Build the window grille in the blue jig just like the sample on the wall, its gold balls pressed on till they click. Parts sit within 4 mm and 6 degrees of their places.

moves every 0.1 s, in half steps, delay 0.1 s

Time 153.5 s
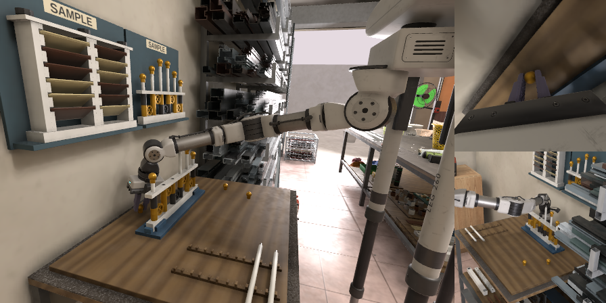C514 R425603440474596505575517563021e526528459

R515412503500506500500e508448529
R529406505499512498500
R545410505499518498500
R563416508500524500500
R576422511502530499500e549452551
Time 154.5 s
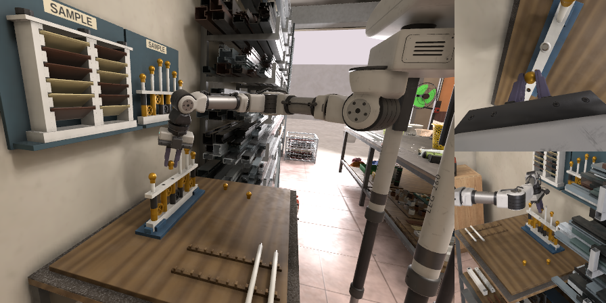C514 R452562444477596515594517531021e544506481

R591434511500536500500e554458529
R591434511500538500500e553458524
R585436514499538498500e549464520
R562442517499540498500e534464511
R532452521499542498500
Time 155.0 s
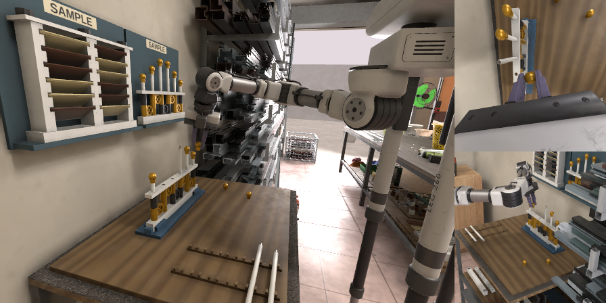C514 R478543449485596522598517495021e558495488

R487468526499542498500
R450484530499542498500e456470474
R420498531500540500500e437462460
R409504530501534502500e432478457
R422506524501526502500
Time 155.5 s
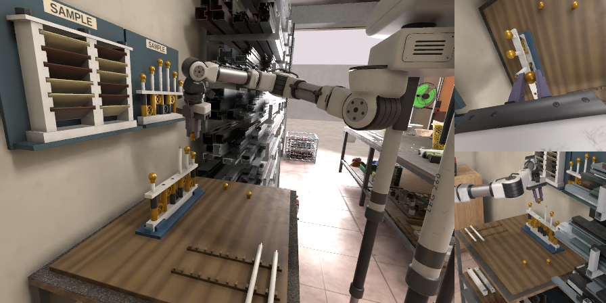C514 R468538455495597525590515459021e552487484

R445504518501518502500
R472502510
R491502502501502502500
hold
R500500500
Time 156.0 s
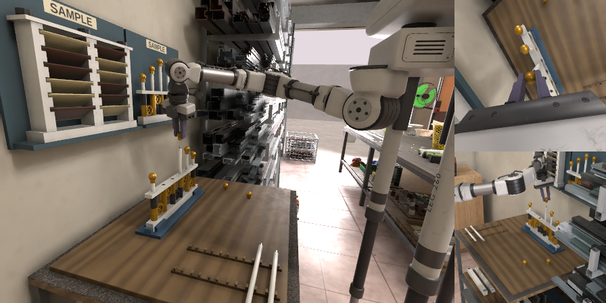C514 R458539458498596526585516450021e543488478

R500502500
R500512500
R500524500
R498526501
R498522501
R500518500
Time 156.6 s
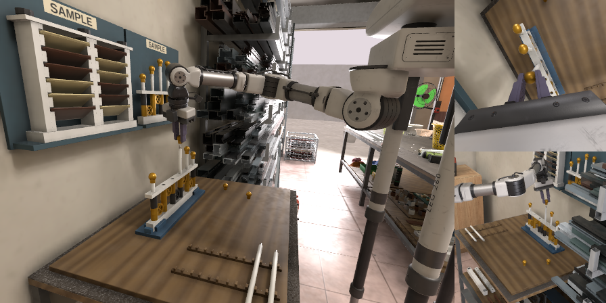C514 R458543458498596526585516450021e542490478

R502516499
hold
hold
hold
R498506501
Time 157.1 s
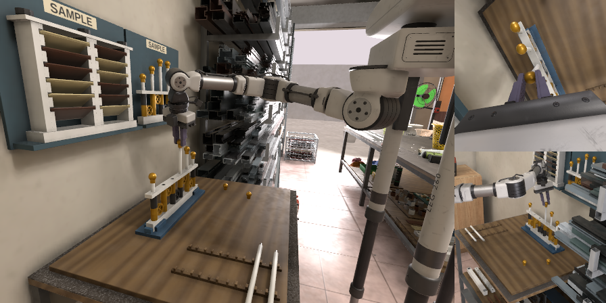C514 R458546458498596526585516450021e542492479

R498512501e499496498
R500514500e500500500
R502514499
hold
hold
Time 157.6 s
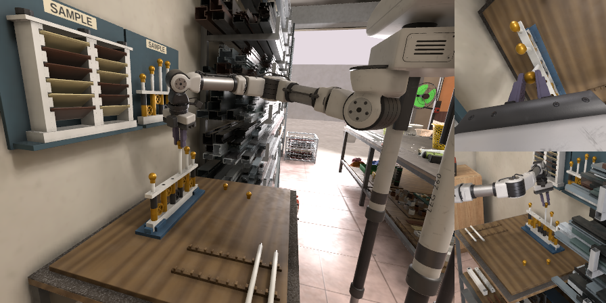C514 R458547458497596527585517450021e542492478

R500508500499500498512
R500502500499500498517
hold
hold
R500498500
R500494500
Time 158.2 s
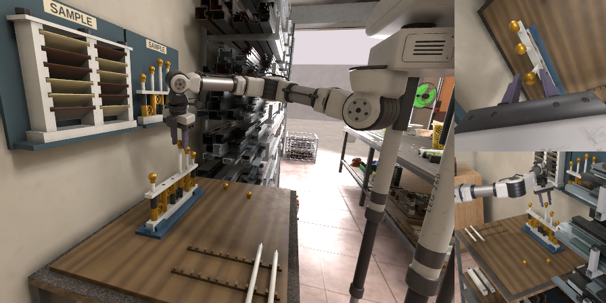C514 R458547458498596527585516450038e542492478

R500476500
R502456499
R508446494497500500500
R516454485493498501500e514476504
R533488471487496503500
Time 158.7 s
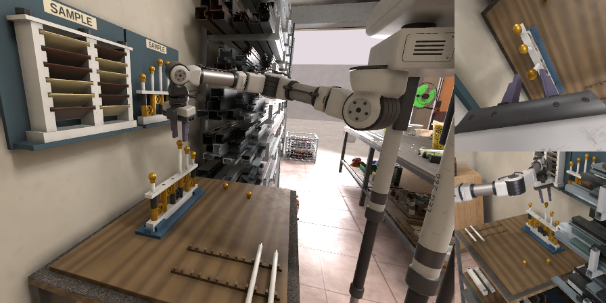C514 R459539458498597526585515450038e543489478

R549522456482494507490
R562548443477492506500
R567558436474492506500e553548537
R570562434474492506500
R573562434474492506500
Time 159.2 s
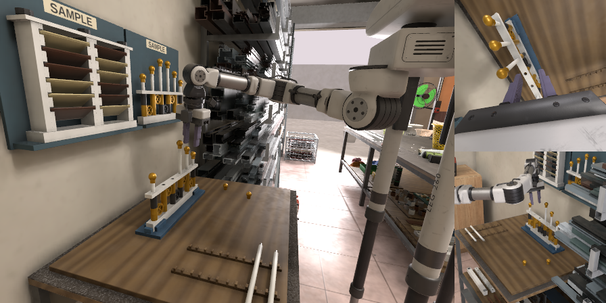C514 R472544446492599509587511452028e554495486

R573562434474492506500
R571562435474492506500e563570524
R570560434472492507500e562568517
R570560434472492507500e567572513
R573560434474490506500
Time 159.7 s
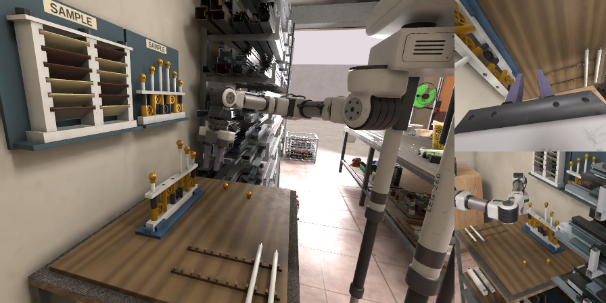C514 R489559431487598488590507456028e570512493

R573560434474490506500
R573560434474492506500
R571558435474492506500
R572558437475492507500e583568482
R572558437475492507500e588562478
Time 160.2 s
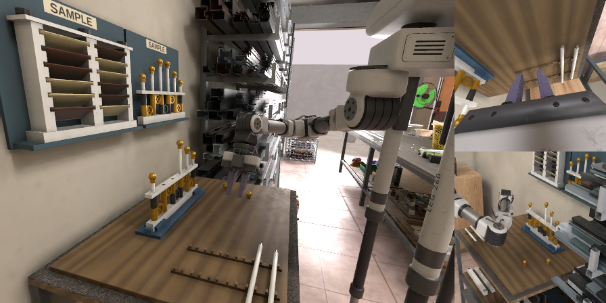C514 R508574414483592464592502462028e589533493

R572556437474492506500e588556473
R571556435474490506500
R571556435475490507500
R569552439475492507500
R555540453481494505500
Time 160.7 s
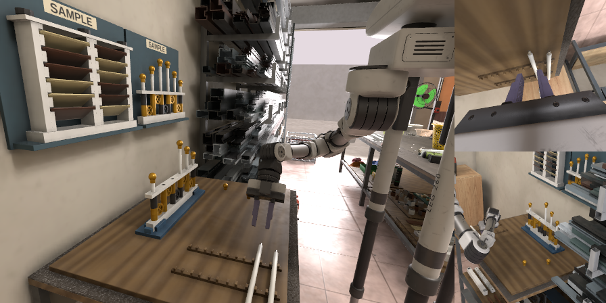C514 R529591395481578440595500470028e612547486

R538528467487496503500
R520514484
R507506497497498500500
hold
hold
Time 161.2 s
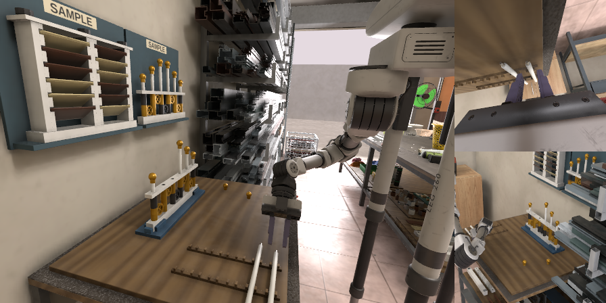C514 R537598388480570431596500473028e622549482

R497508493
R493518482
R493526475
R493528475
R494524477
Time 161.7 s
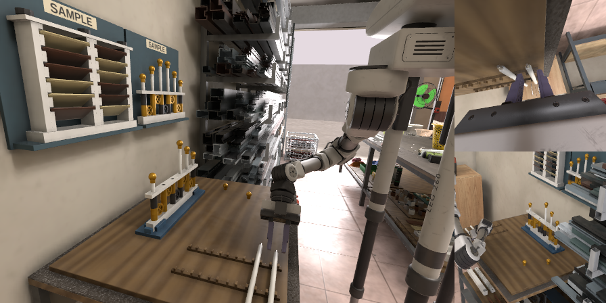C514 R537600386481570431596500473028e619552481

R493520482500502500472
R497510490
hold
R500500500
hold
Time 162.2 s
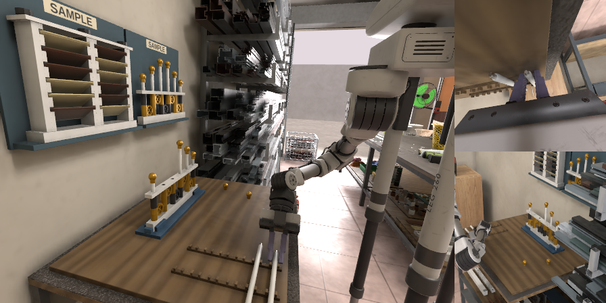C514 R535605381480570431596500472011e617556479

hold
R500496500
R498478501502498499500e497502500
R493456503504496502500
R476442514513490507500
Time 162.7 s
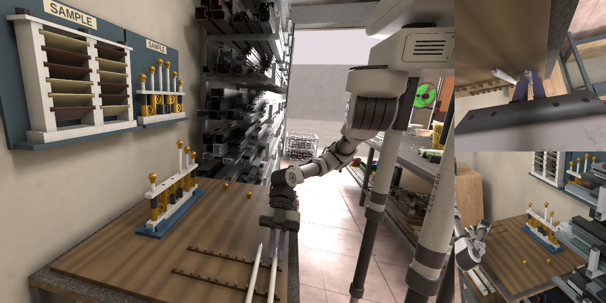C514 R535602381481571432596500473011e617557479

R456436528524482511500
R436434539534476514500
R427434543538474516500
R424432546541474519500
R424430546539472520500
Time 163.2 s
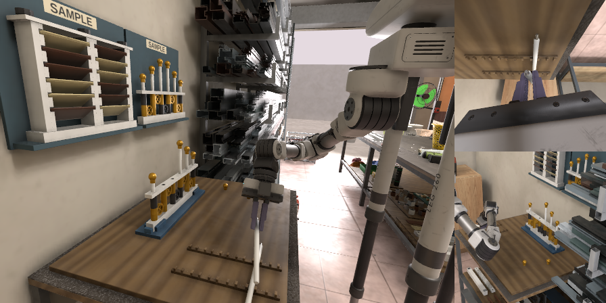C514 R521585390484585449599515494011e594550486

R424430546539472520500
R422430547541472519500
R422428547541472519500
R421428545539472517500
R421428545539472517500
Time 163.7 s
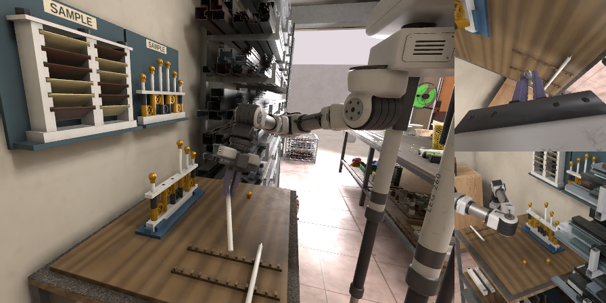C514 R501566402477595478592528528011e566528489

R421426545541472519500e447406491
R421426548541472519500e456408487
R421426548541472519500e463416483
R420426547541472519500e472424484
R418426545541472519500e479424483
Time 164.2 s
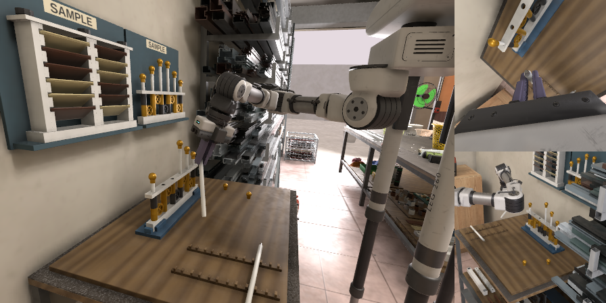C514 R480547414464593505575526560011e552505486

R418432545541472519500
R417440546541472519500
R414462546541472519500
R415484545539472520500
R430502538531476516500
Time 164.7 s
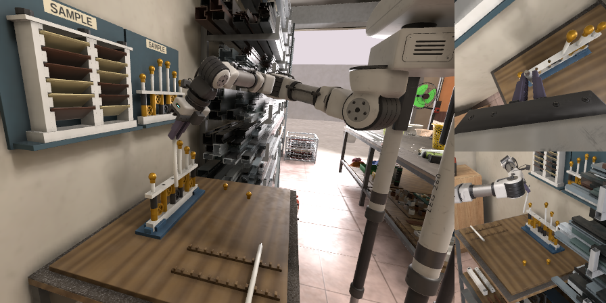C514 R460533424447581524555512582011e547489481

R452512526522484511500e497492497
R476512514511492504500e497494497
R493504503504498502500e500498500
Re501502502
hold
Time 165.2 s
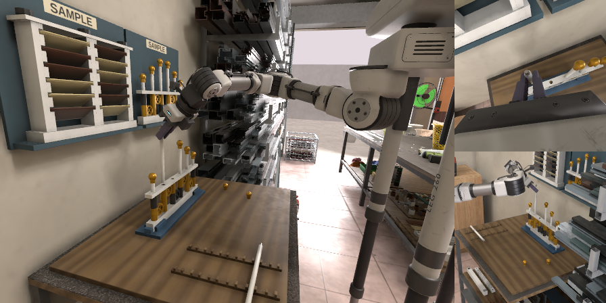C514 R448534430437571530544501590011e546488480

R500502500
R502506499
R503510500
R501512502
R500512500
R500510500
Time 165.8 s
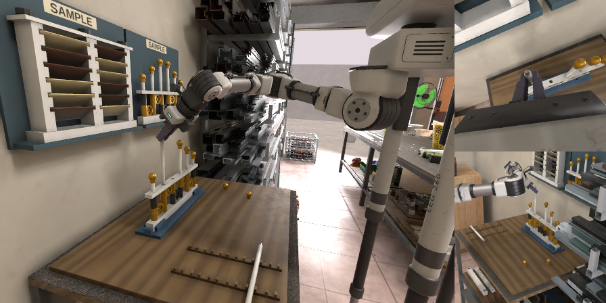C514 R449536430437571530544501590011e546489480

R500512500
R500512500
R500512500
R500510500
R500510500
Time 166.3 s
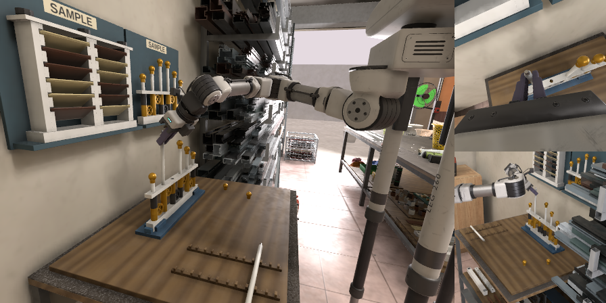C514 R449538430437571530544501590011e545490480

hold
hold
hold
R500518500
R500536500
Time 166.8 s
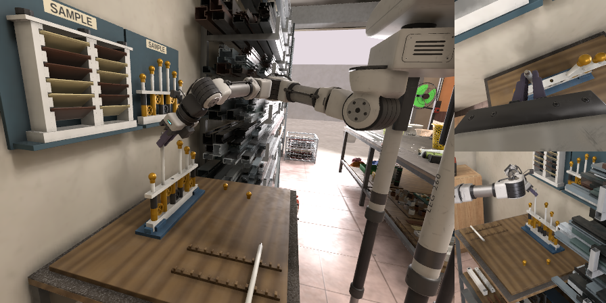C514 R449540430437571530544501590011e545491480

R500550500
R500552500
R502554499
R502554499
R500550500
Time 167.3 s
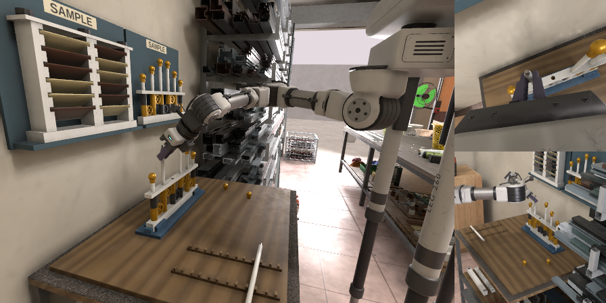C514 R449552430437571530544501590011e544498480

R500544500
R500538500
R500532500
R500524500
R500518500e497506500
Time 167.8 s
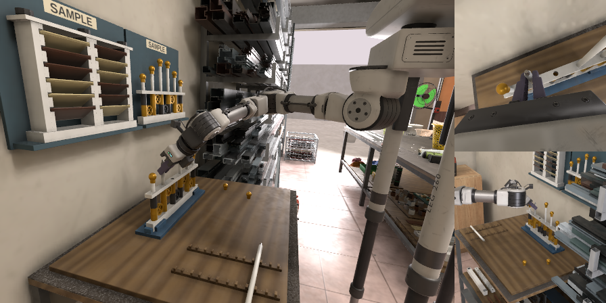C514 R449564430437571530544501590011e543505480

R500510500e500500500
R500504500e501498502
Re501498502
hold
R500502500500500500516
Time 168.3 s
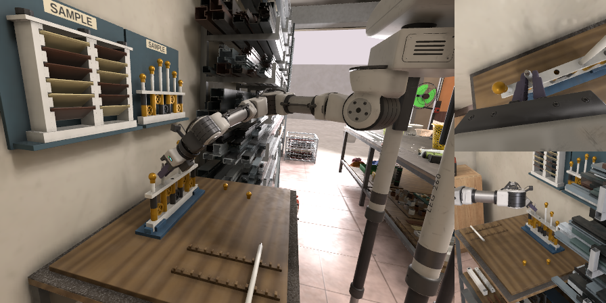C514 R449566430437571530544502590011e543505480

hold
hold
hold
R502496499
R513484494
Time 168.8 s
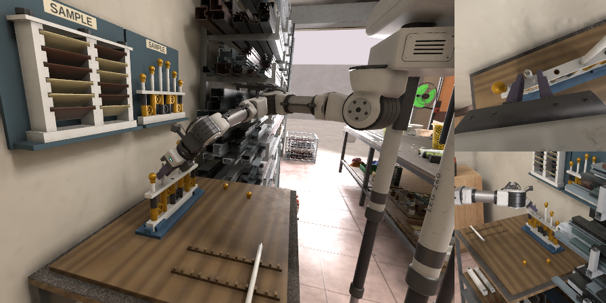C514 R449566430437571530544501590027e543505480

R525472490
R535472495496504498500
R538482508493510498500
R540506537488522494500
R546526563482532491513
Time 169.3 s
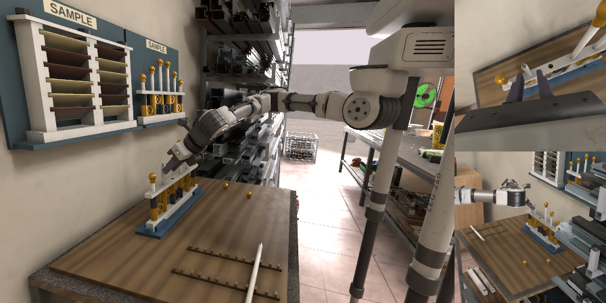C514 R455561429438572530547503588027e546503482

R550536581477540490500
R553540585476542489500
R555542587476544489500
R555542587476544489500
R555540584474544490500e567524523
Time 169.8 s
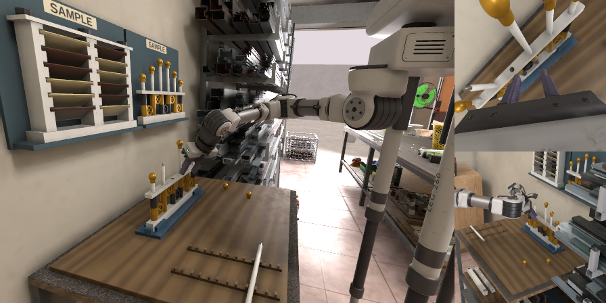C514 R468570449457584533575513565040e560510490

R555540584474542490500
R555540584476542489500
R554540583476544489500
R554540583476544489500
R554540583476542489500
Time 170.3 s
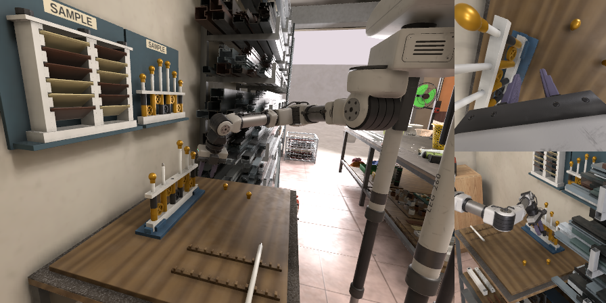C514 R482581472478594525595515527040e577518495

R554540583476542489500
R552538581476544489500e541522500
R551538580476544489500e533516499
R549536574477540490500
R539528558482530494500
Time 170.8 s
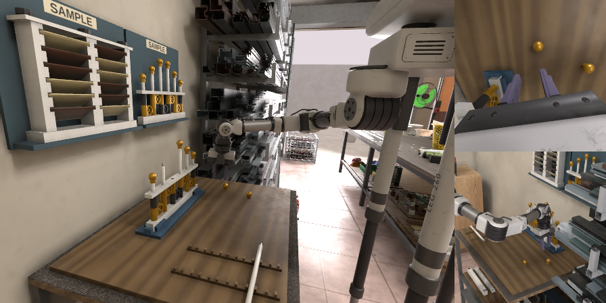C514 R496591494495600508599506485040e588524495

R527518540488522494500
R513508520
R502502506
hold
R500500500500500500500
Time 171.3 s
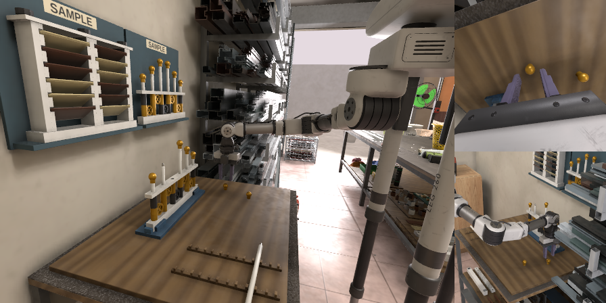C514 R501595503500600498595500469040e591528495

R500502500
R500512500
R499524498
R499536498
R499540498
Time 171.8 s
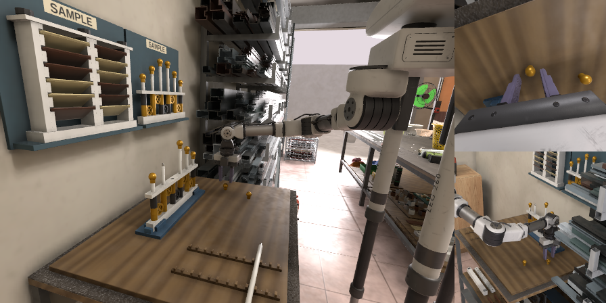C514 R501598503500600498595500469040e591529494

R500536500500502500500
R501526502
R500514500
hold
hold
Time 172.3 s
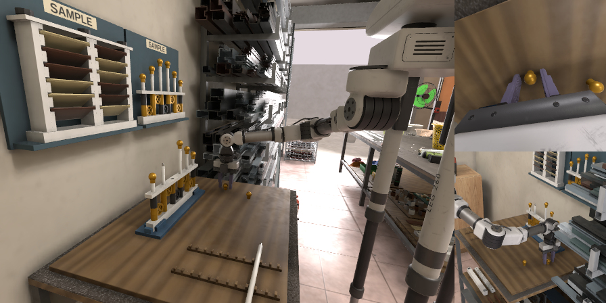C514 R501606503500600498595500468040e590533493

R500500500500500500460
hold
hold
hold
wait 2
R500496500
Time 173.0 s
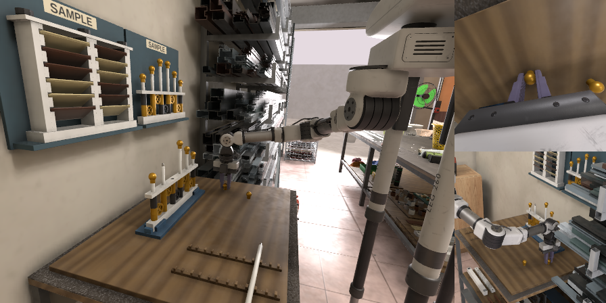C514 R501606503500600498595500468021e590533493

R500478497
R498456491e503474507
R492438468500504500500e502468509
R486432442500510500500e493470508
R480436421500512500500
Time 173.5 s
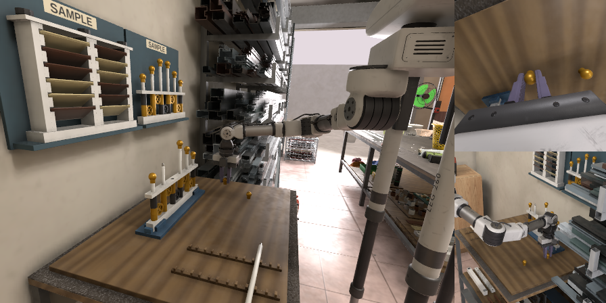C514 R501598500500600498594500467021e591529494

R478442412500514500500
R477446408500514500500
R476446406499514498500e464484500
R473446409499514498500e456478499
R467446411500514500500e445480495
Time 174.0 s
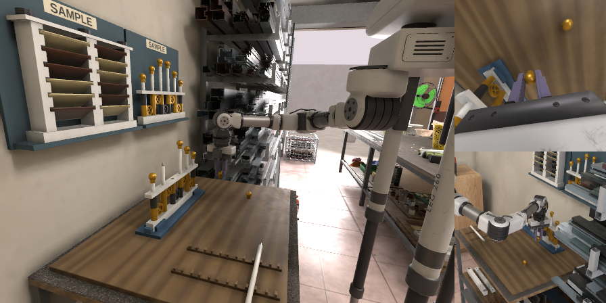C514 R495580475500600499589499454021e585524495

R456446417500514500500e434480491
R446448423498514501500e425478486
R435450429497514500500e414474479
R428452432500514500500
R423454436500514500500
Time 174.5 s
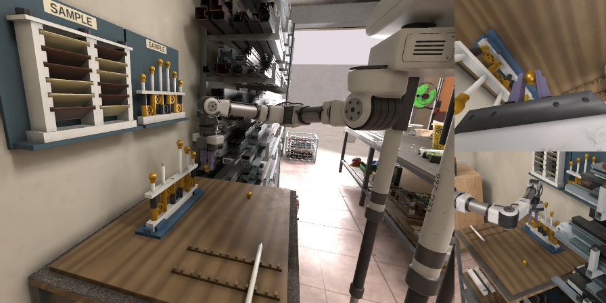C514 R482566454501600498582498443021e566518492

R420454441500514500500
R418454443500514500500
R421454443501514502500e416464450
R421456443500514503500e425464448
R425458445498512501500e429466444
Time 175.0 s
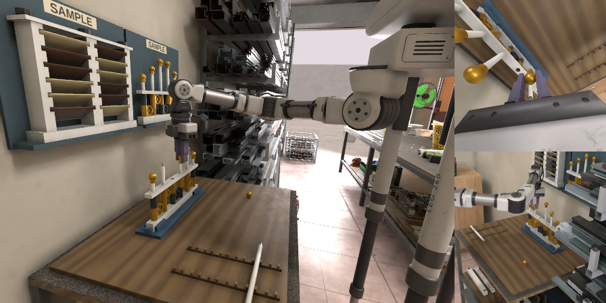C514 R461554438501600499574498433021e543511480

R441466455500510500500e443476451
R459476471501508502500
R479488486
hold
hold
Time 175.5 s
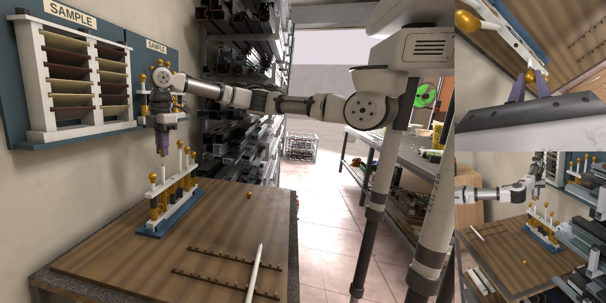C514 R450548429501600498569498428021e530505468

hold
hold
hold
R501502502
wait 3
R498512501
R498524501
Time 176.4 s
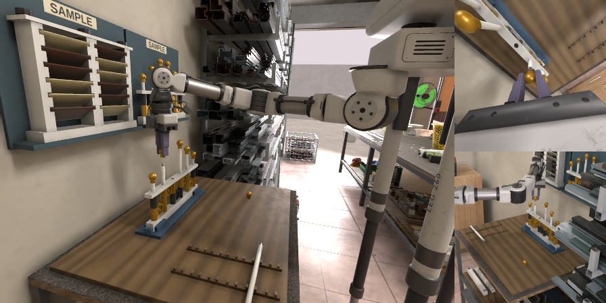C514 R450548429501600498570498428021e530505469

R498528501
R500522500
R499518498
R500514500
R500508500
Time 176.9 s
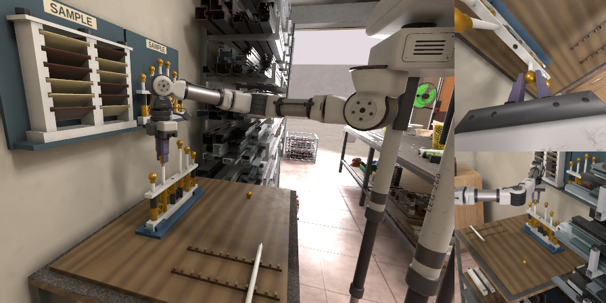C514 R450554429501600498569498428021e530508469

hold
hold
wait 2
R500506500
R500512500
R500514500
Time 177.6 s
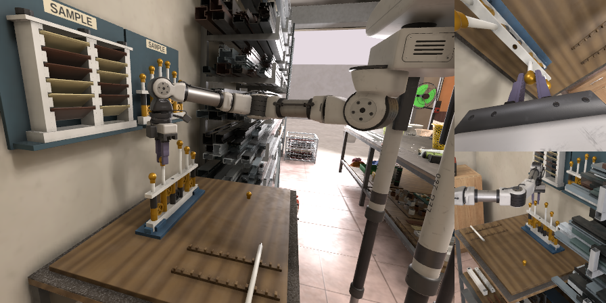C514 R450556429501600498569498428021e530509469

R500514500
R500514500499500498500
hold
hold
R500508500500500500512
R500502500500500500516
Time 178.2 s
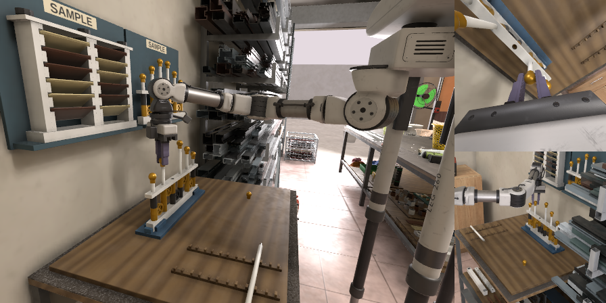C514 R450556429501600498569498428021e530510469

hold
hold
hold
hold
hold
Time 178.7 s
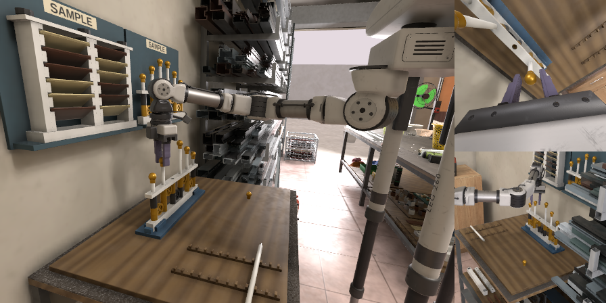C514 R450556429501600498569498428037e530510469

R500496500
R500474500e496480498
R502452499e496470498
R511444494498498501500e505472506
R524456488494496502500e515488516
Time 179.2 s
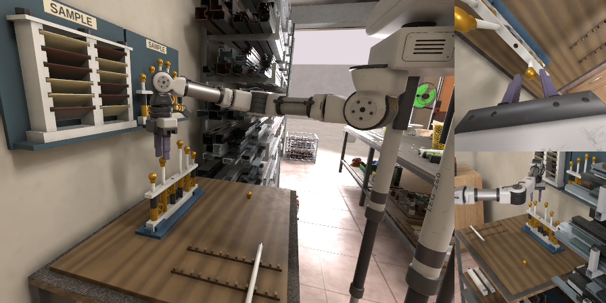C514 R450551429501600498570498428037e530507469

R542490479489492506500e534512532
R563526467485488510491e552542545
R578550460480486511500e567562551
R586556457479484512500
R589560454477484513500
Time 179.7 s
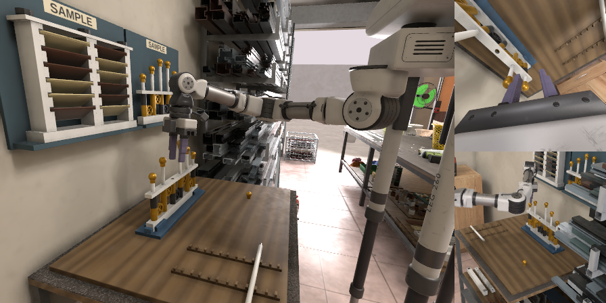C514 R465552422493599485576495435029e540512478

R588560453477484513500
R588560453476484512500e584584522
R589558454478484510500e589580515
R589558454479484512500e595582506
R589558454477484513500e603584497
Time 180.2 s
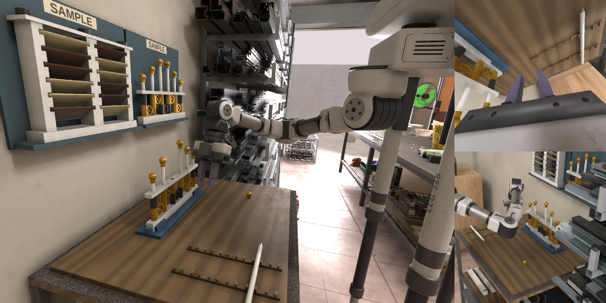C514 R489567410485592465585494448028e563534486

R589558454477484513500e606580489
R587558455479484512500
R586560457479484512500
R584564458479484512500
R581566458479484512500
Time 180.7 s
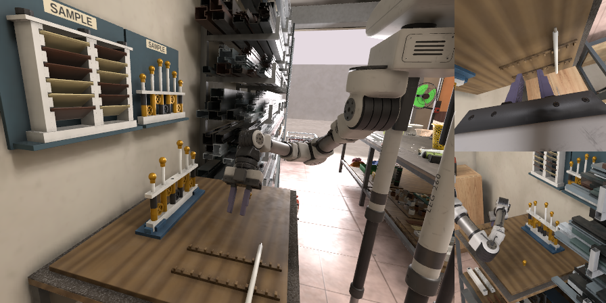C514 R511583399481581445592496462028e592555483

R574566461479484512500
R557556472485488510500
R539542481489492506500
R521522491494494502500
hold
